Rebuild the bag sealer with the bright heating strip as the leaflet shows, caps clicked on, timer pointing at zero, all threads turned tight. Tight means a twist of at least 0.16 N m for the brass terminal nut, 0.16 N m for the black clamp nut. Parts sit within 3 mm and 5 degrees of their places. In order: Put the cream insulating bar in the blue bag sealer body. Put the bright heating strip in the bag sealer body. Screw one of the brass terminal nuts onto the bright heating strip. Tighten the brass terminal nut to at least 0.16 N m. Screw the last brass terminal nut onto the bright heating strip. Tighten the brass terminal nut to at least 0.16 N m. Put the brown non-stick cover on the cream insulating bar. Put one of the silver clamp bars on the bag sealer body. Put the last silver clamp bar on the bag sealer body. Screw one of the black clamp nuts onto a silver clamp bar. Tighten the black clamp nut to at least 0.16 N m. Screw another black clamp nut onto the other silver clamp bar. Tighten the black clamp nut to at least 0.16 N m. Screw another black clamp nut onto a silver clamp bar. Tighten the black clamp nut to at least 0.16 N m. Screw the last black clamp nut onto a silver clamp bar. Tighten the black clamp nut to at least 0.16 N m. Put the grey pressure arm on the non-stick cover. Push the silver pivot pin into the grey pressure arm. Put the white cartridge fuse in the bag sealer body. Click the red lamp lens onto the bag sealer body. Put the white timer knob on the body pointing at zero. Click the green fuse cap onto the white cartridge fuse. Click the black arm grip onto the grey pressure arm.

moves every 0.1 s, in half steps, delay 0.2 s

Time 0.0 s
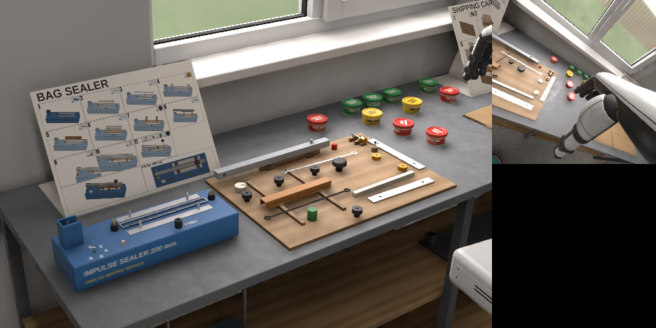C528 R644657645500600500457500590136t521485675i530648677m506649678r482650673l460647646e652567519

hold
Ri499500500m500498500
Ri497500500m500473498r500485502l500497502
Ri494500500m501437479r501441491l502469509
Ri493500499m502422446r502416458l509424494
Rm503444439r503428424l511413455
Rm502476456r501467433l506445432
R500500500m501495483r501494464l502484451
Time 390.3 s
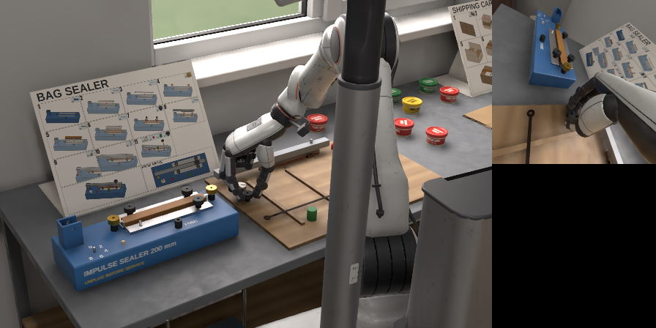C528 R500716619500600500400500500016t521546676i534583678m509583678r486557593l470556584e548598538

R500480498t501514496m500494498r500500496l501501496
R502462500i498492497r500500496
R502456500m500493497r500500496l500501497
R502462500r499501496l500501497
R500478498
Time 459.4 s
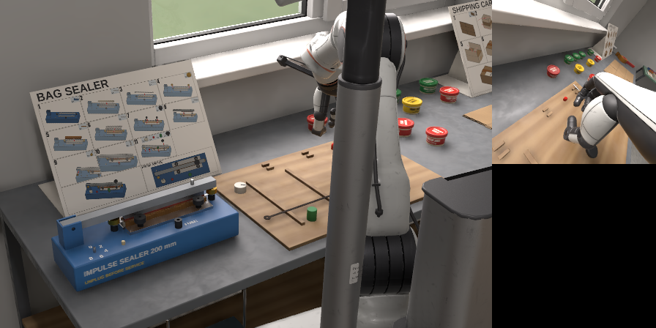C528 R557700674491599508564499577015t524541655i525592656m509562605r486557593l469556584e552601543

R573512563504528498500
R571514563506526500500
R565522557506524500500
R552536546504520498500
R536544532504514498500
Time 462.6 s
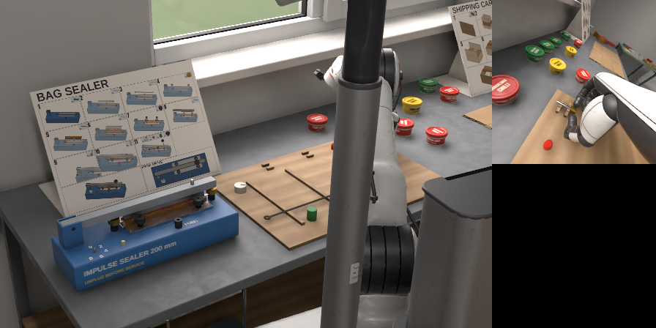C528 R581721695495599514584497554007t524546655i525588657m509561605r486557594l469556584e556623567

Rt500501500i501495500
Rt500502500i500495500
Rt500503500i499500500
R500498498t500501499i500497499
Rt501506497i502492496m500500497r500501497l501500498
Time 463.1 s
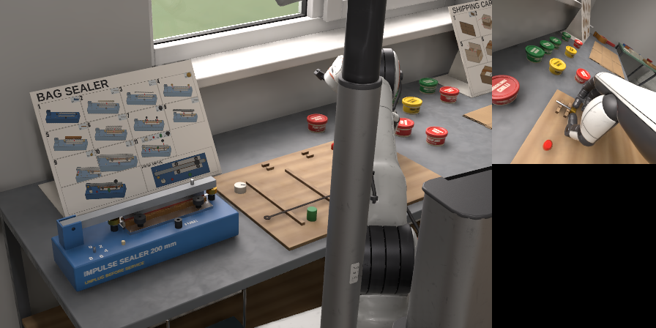C528 R581721695495599514584497554003t524549655i525584657m509561605r486557594l469556584e557623567

Rt502511494i503487493m500499495r500500496l501501496
Rt502513494i503486492r500500496
R500494498t501514494i502486493m500500495r500500496l501501496
R500478498m500500495r500500496l501501497
R500460498r500501496l501501497
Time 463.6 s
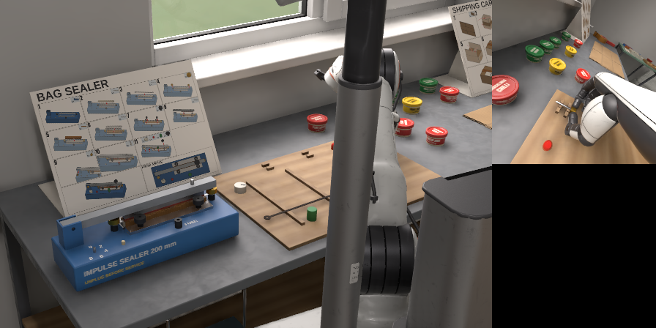C528 R581721695495599514584497554000t525550653i526582656m509561600r486557589l470557580e557623567

R500456498m500500496r500501496l500501497
R498462498m500500496r499501496l500501497
R498478498
Rm500501496r499501496l500501497
hold
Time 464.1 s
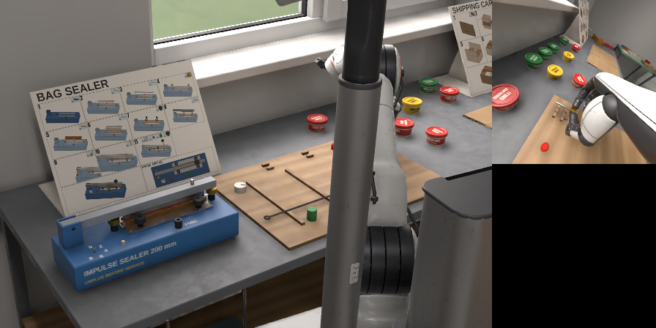C528 R581712695495599514584497554000t524550654i526582656m509561593r486558583l470558575e556620565

hold
R485494481m500502498r500502499l500500499
R466490462
R443484443
R432482429498500500500
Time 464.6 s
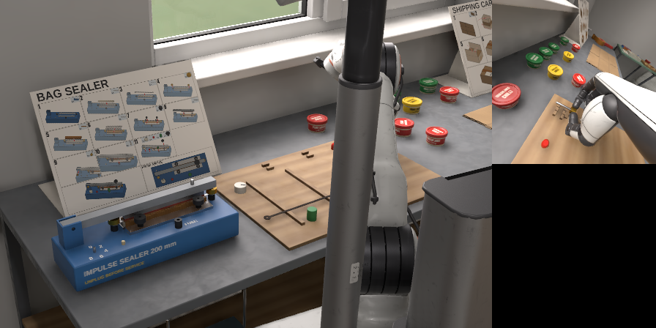C528 R577712692494599514584497554001t524550654i526582656m509564589r486560580l469559573e555617562

R424482422
R422482420
R424482420
R422482418496500502500
R422482420
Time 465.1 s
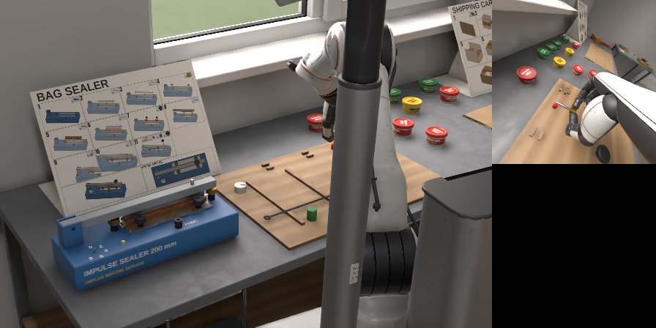C528 R557707672495599515584496554002t524550654i526582656m509564589r486560580l469559572e548604546

R422482420
R422482420
R422482418
R424482422
R422482420496500502500
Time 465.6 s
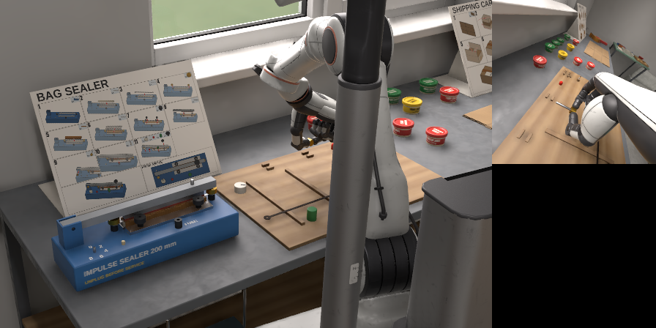C528 R534702648494599515584497554002t524550654i526582656m509564589r486560580l469559572e543595531

R422482418
R422482420
R422482420
R422484420494500502500
R422482420
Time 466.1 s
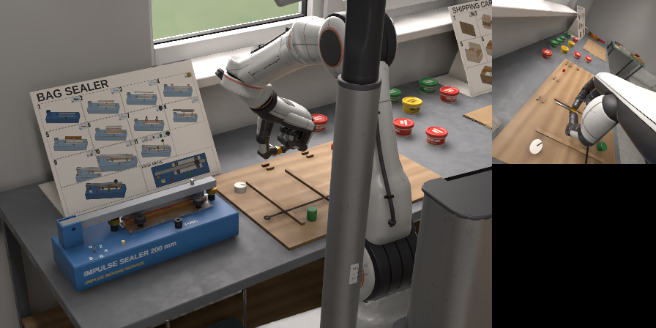C528 R515698629494599515584497554002t524550654i526582656m509564589r486560580l469559572e541591518

R424482420
R424482420
R424484422
R422484422496500502500
R422484422
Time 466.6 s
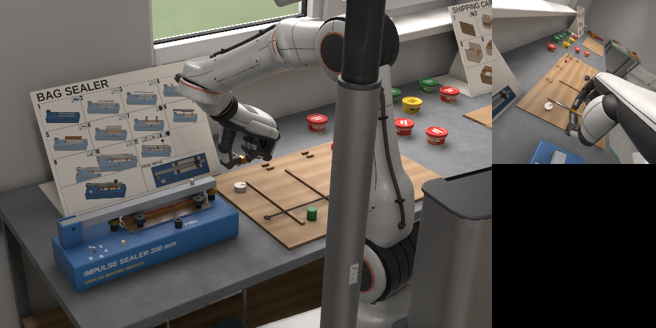C528 R494693608494599514584498554002t524550654i526582656m509564589r486560580l469559572e540590510

R420484422
R420486422
R422494422496500502500
R422500420
R422506420
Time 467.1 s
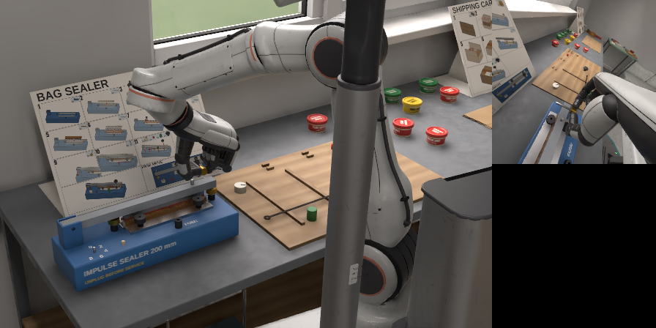C528 R472690586493599514585498553002t524550654i526582656m509564589r486560580l469559572e534591508

R422506422496500502500
R424508422
R422508420
R422508418
R422508420t503513495r500501499
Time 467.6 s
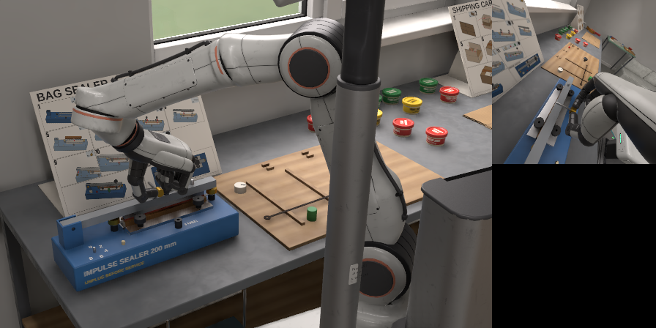C528 R449692563493599513585499553002t524550654i526582656m509564589r486560580l469559572e522594506

R422510422
R424512422496500502500
R426514423
R430520429
R449528448
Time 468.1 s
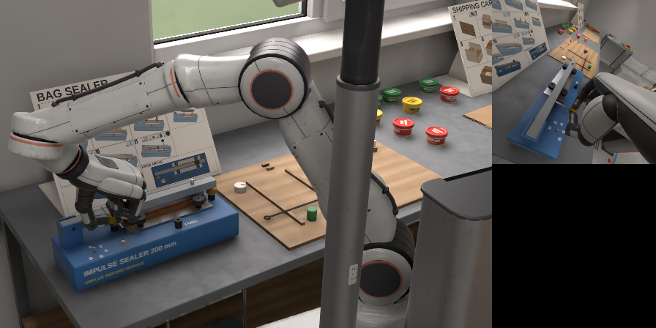C528 R428695542494599513585499552002t524550654i526582656m509564589r486561579l469559572e506602502

R475532473
R491520488
R498508496
hold
R502498500498500502500
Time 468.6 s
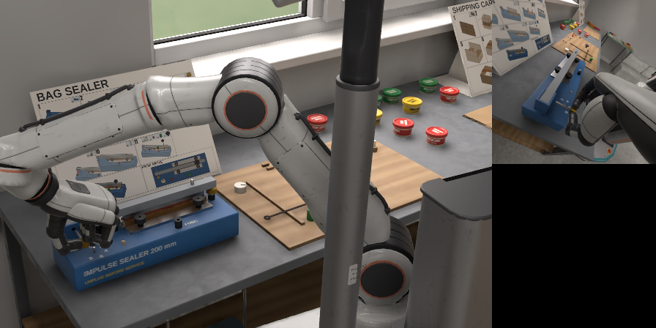C528 R422701536493599512585500553002t524550654i526582656m509564589r486561579l469559572e500607500

hold
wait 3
R502498502
R504500502
R504500502
hold
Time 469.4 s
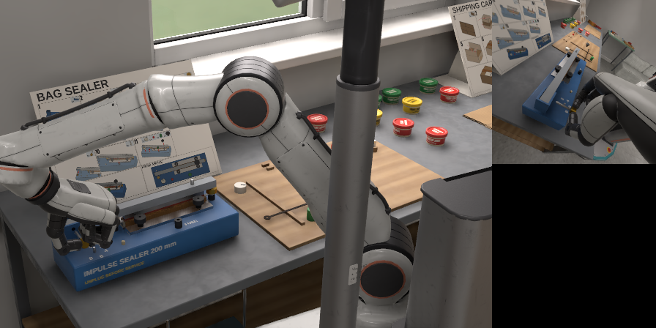C528 R422701536492599511585501553002t524550654i526582656m509564589r486561579l469559572e500606500

hold
R498496506500498500500
R494496510
R493498512
R495500512
R494498510
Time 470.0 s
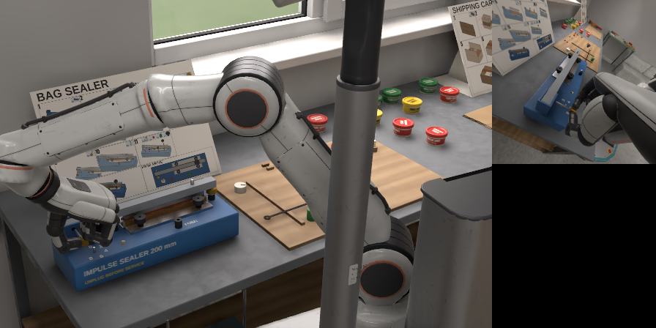C528 R421701538492599511585501553002t524550654i526582656m509564589r486561579l469559572e499607501

R496498508
R498498506
hold
hold
hold
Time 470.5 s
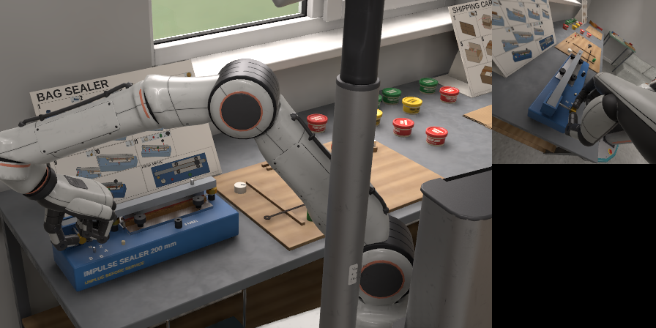C528 R420701540492599511585501553002t524550654i526582656m509564589r486561579l469559572e498608502

R498498504
R494498510
R495498514
R495498514
R493498512
R493498512
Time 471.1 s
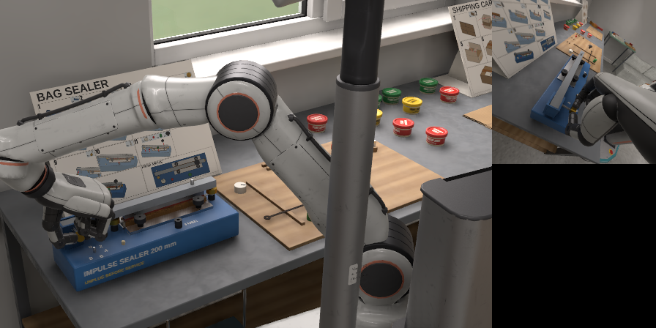C528 R418701543492599511585501553002t524550654i526582656m509564589r486561579l469559572e497609503

R493498512
R495498512
R495498512
R495498512
hold
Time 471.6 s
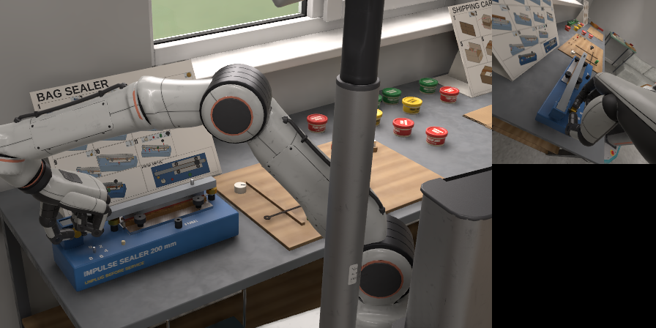C528 R416701547492599511585501553002t524550654i526582656m509564589r486561579l469559572e495611504

R500498502
hold
hold
Rt502510496i502489494
Rt501503499i501496498
Rt500499500i500501500
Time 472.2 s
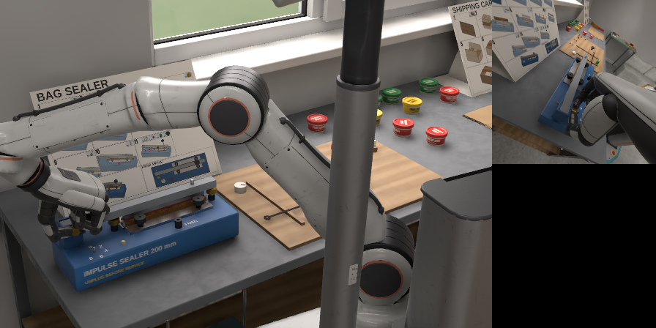C528 R415701547492599511585501553004t524549654i525583657m509564589r486561579l469559572e494612504

Rt500499500i500501500
Rt500498500i500502500
Rt501498500
Rt500494501i499506500m500499503r500499502l500499502
Rt501491501i499509499m500499508
Rt501491501i499509499m500497511r500497509l501497507
Ri500503500m500498510r500498506l501499505
Rm500500508l502497505
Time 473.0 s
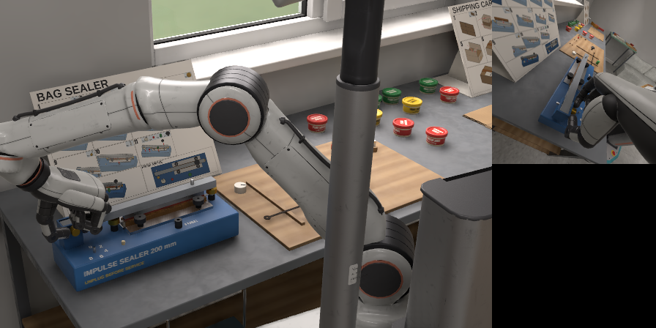C528 R415701547492599511585501553014t524541655i525591656m509563594r486560581l468558574e494612504

Rt500500499i500498500m499501505r500500503l501498504
Rt500503499i500499500l501498504
Rt500504500m500500502r500500503
Rt500505500r500500503l501501502
R504498498r500500503l500501502
